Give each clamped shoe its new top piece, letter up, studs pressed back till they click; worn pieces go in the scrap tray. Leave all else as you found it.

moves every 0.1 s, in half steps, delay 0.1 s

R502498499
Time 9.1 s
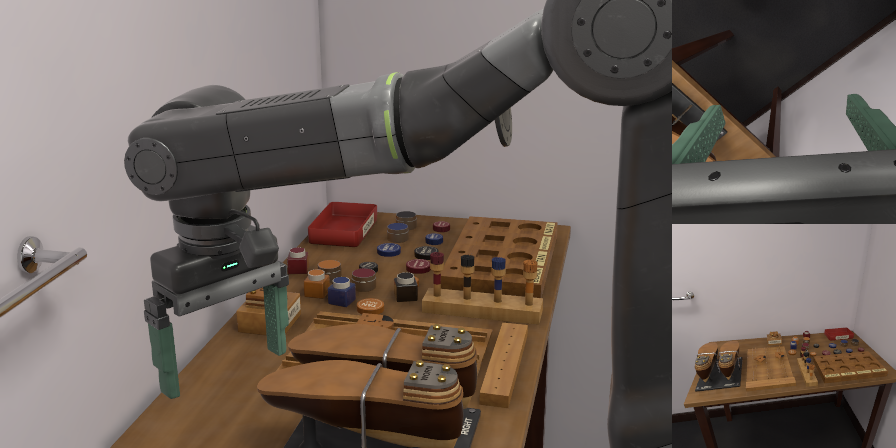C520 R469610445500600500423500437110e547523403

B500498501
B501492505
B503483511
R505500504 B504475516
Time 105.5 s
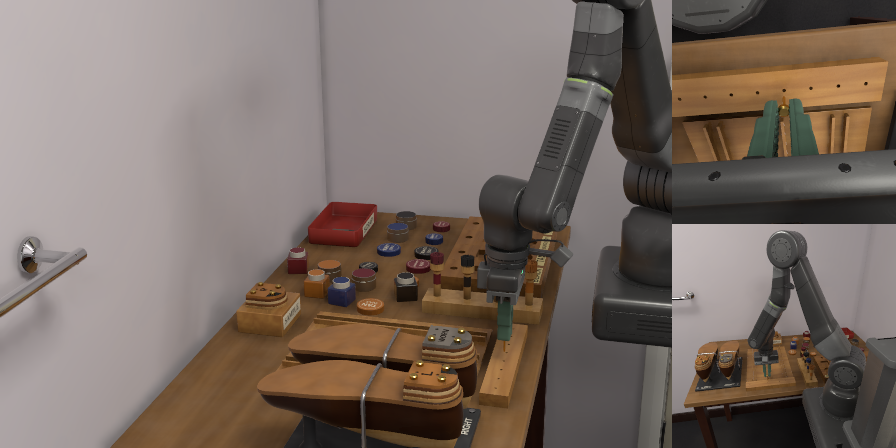C520 R562679590500600500470500405010e598536601

R500528500
R501532502
R501526502
R501522502
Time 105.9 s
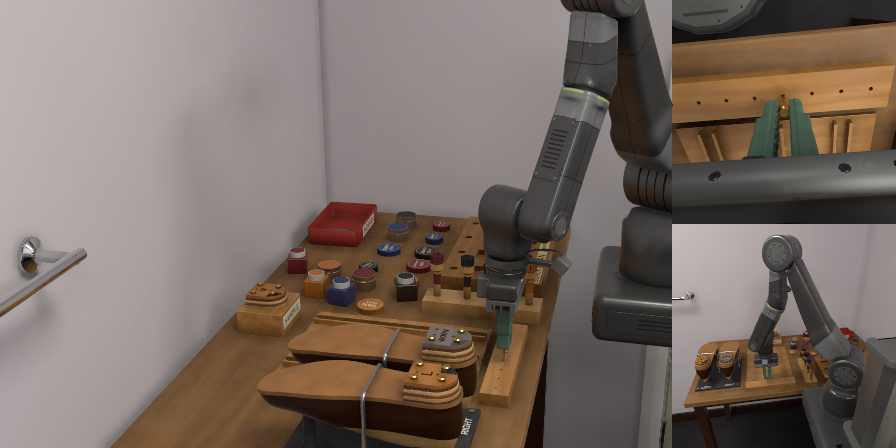C520 R562685590500600500470500405010e594540597

R501518502
R501512502
hold
hold
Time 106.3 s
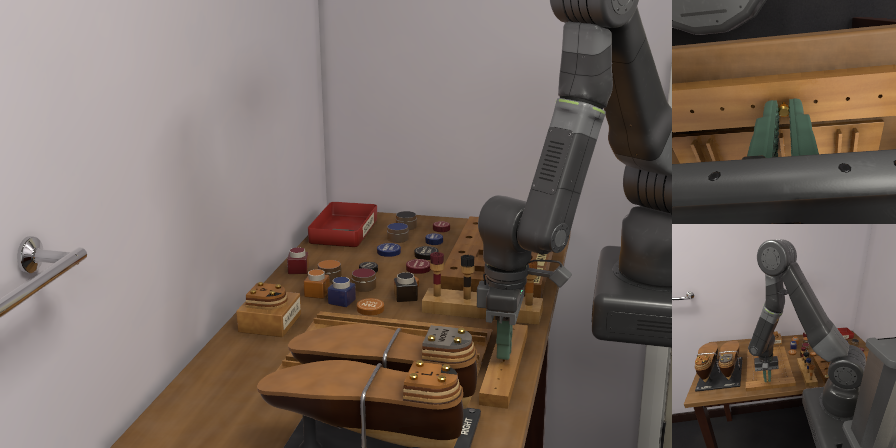C520 R562688590500600500470500405010e592542595

R501498502500500500510
hold
hold
hold
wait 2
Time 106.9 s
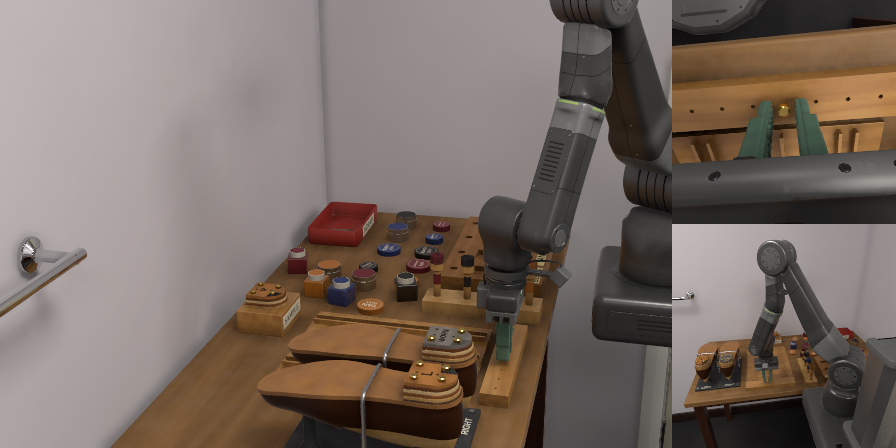C520 R562688590500600500470500405020e592542595

R501496502
R499482498
R495464493
R485438471
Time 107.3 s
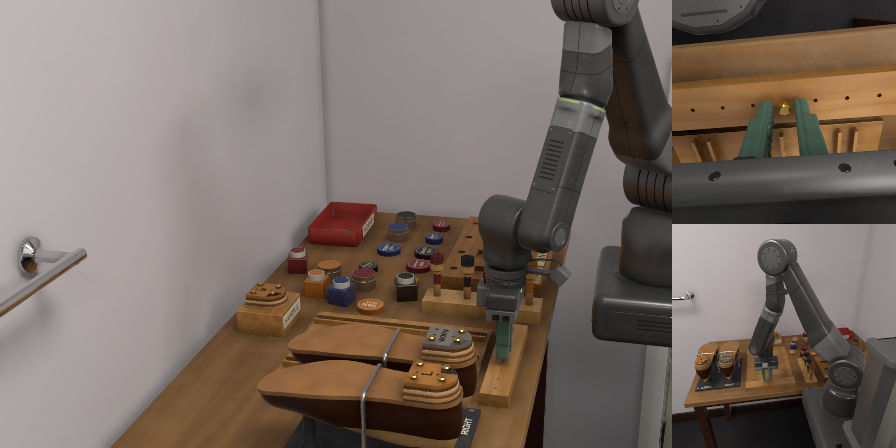C520 R561685590500600500470500405020e595539597

R472420449
R460414428
R451414418
R448416410
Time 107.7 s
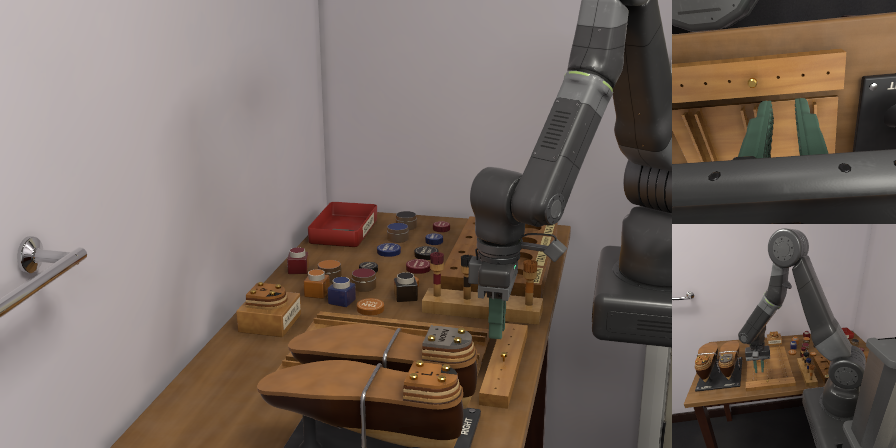C520 R555669578500600500470500405020e603534601

R448420410
R449432411
R452446419
R465480439
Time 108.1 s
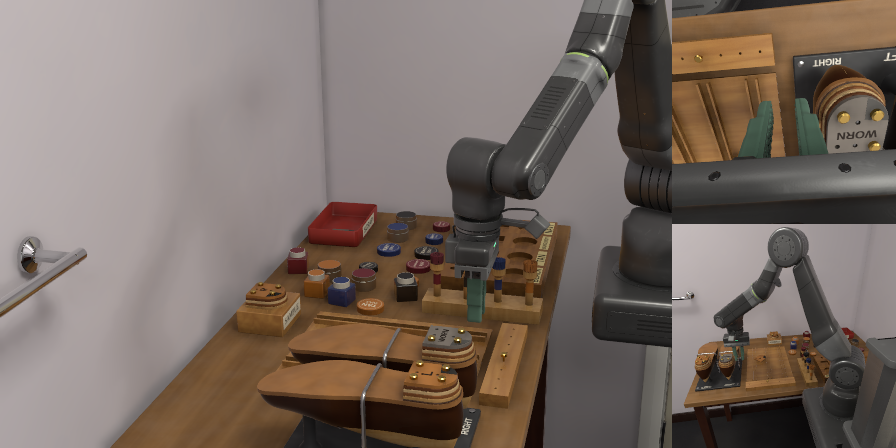C520 R543653558500600500470500405020e602536597

R479514463
R491528484
R498522497
R501512502
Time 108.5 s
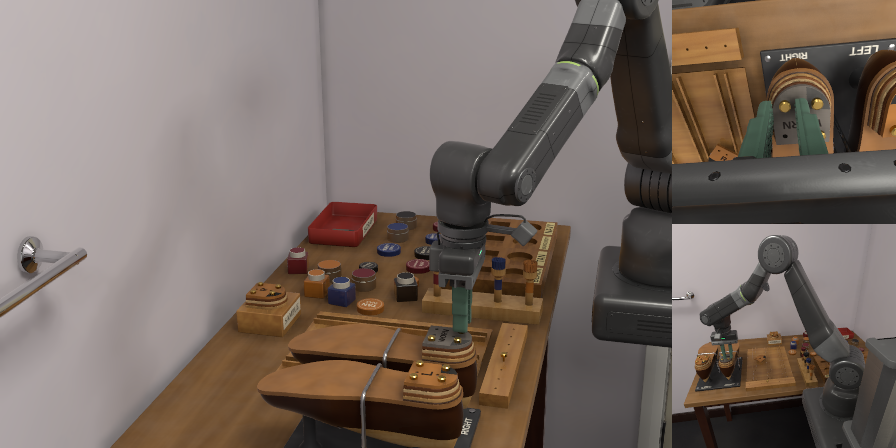C520 R539655551500600500470500405020e599539592

hold
hold
hold
R501498502498500501481
hold
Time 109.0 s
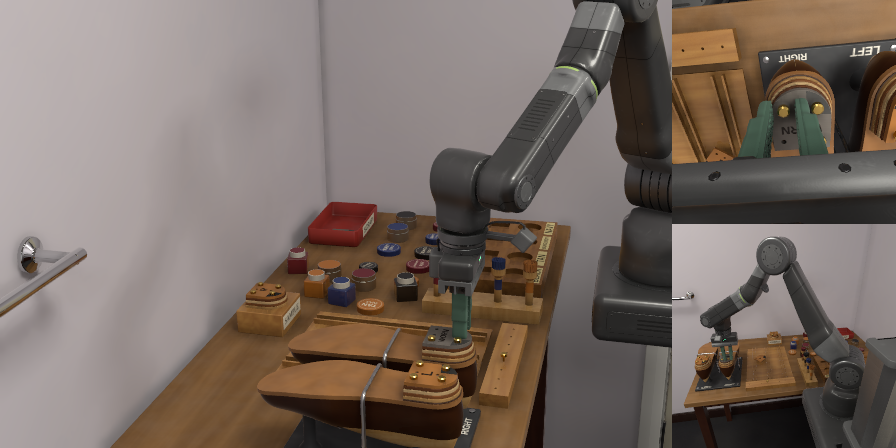C520 R539656551500600500470500405020e599539592

R501498502500500500500
hold
hold
hold
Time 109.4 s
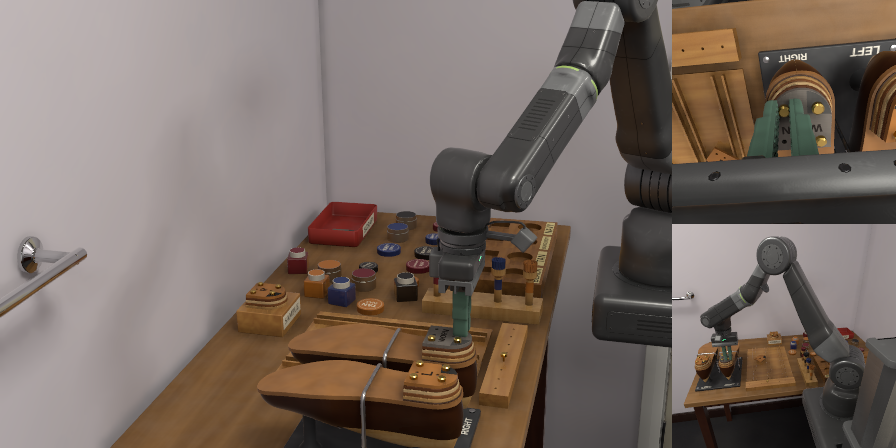C520 R539656551500600500470500405010e599540592

R501494502
R501482502
R501464502
R501450502
R507454510
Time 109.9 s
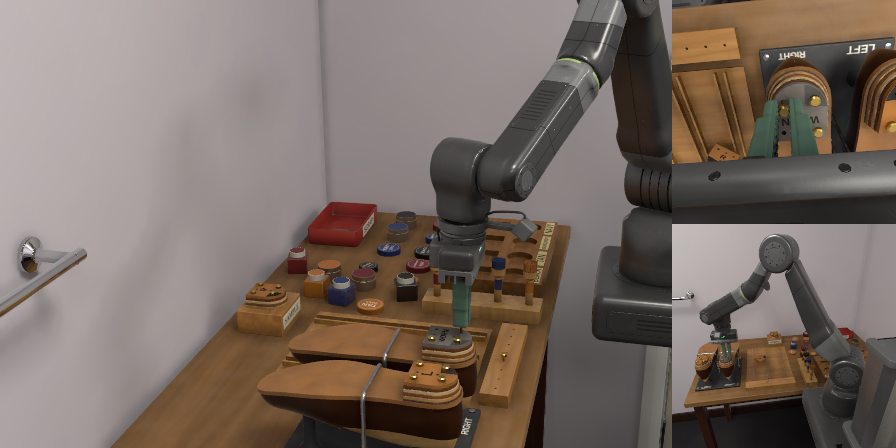C520 R539650551500600500470500405010e601537595

R516464523
R528496544
R543538570
R555572586
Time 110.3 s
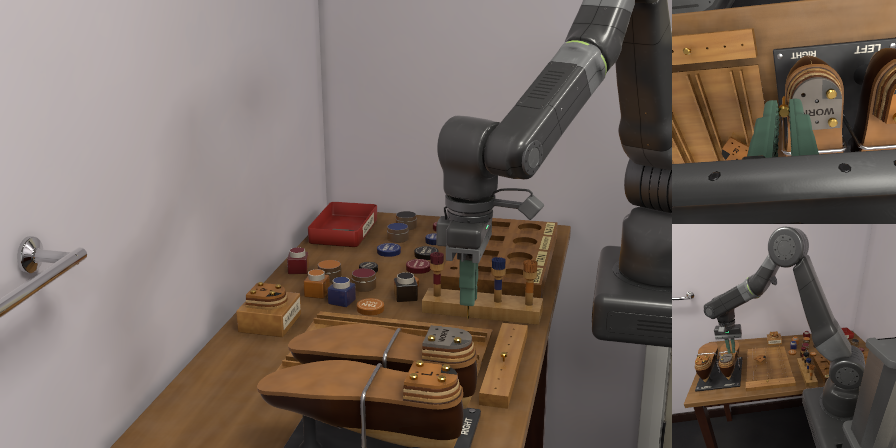C520 R545649560500600500470500405010e605533600

R559588593
R557594590
R554596582
R541584564
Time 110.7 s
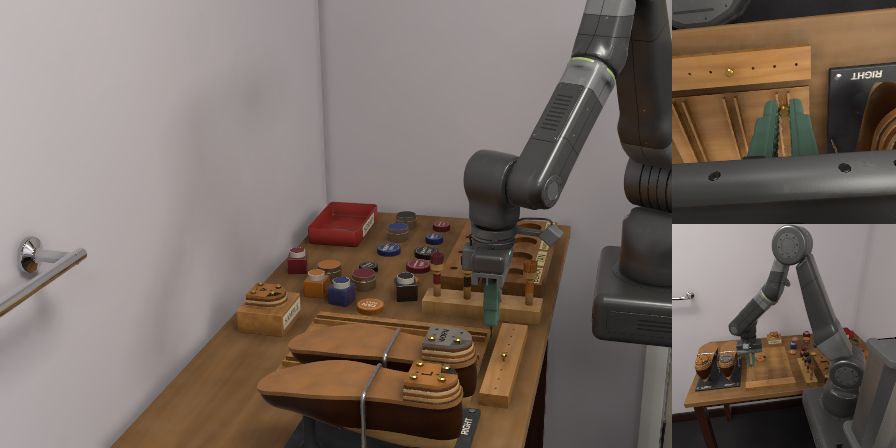C520 R556669578500600500470500405010e603534601

R524564539
R511540516
R505516507
R502502503
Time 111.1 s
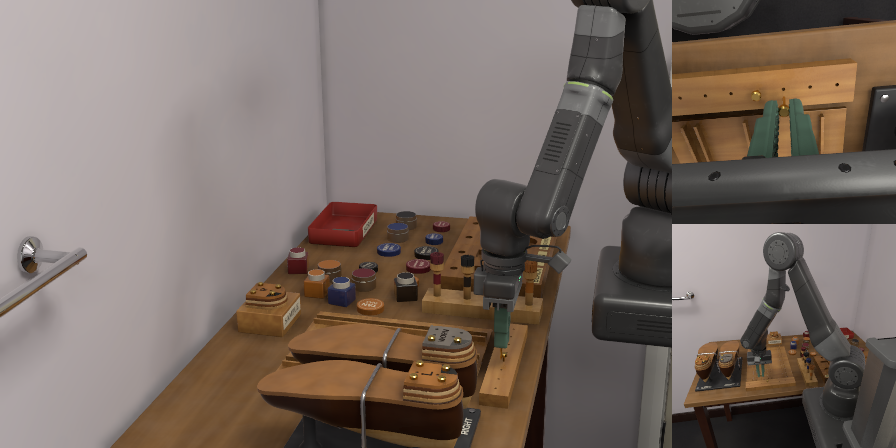C520 R560679583500600500470500405010e598537598

R501498502
hold
R500502500
R500508500
R500514500
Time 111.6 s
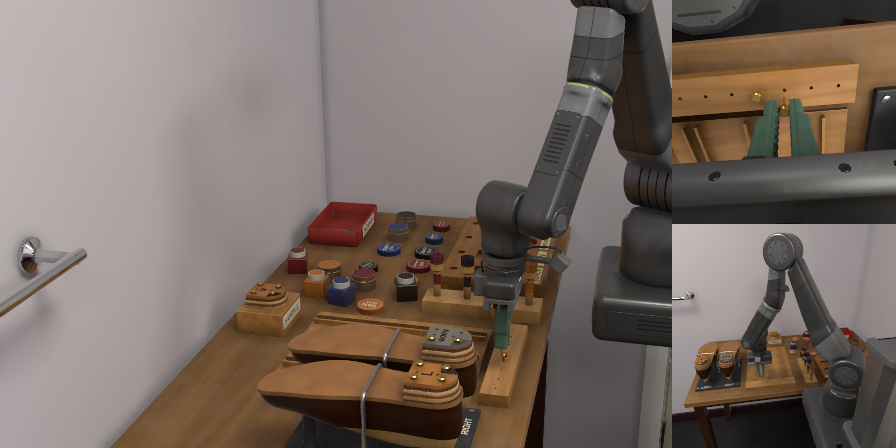C520 R560680583500600500470500405010e598538597

R500518500
R501522502
R501524502
R501524502
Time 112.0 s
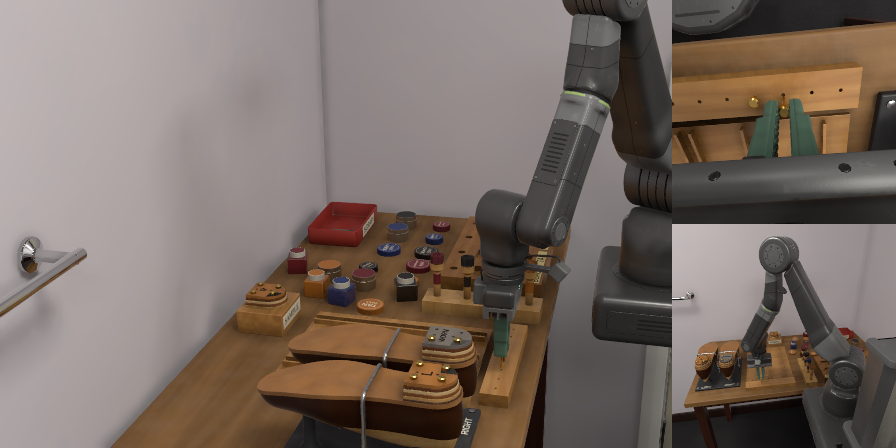C520 R560684583500600500470500405010e595541594

R501522502
R501514502
R501506502
hold
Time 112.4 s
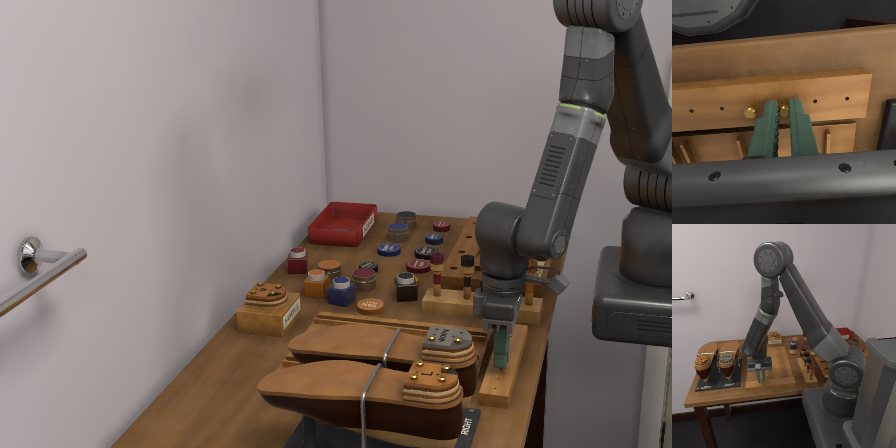C520 R559688583500600500470500405010e592543592

hold
R501500502500500500510
hold
hold
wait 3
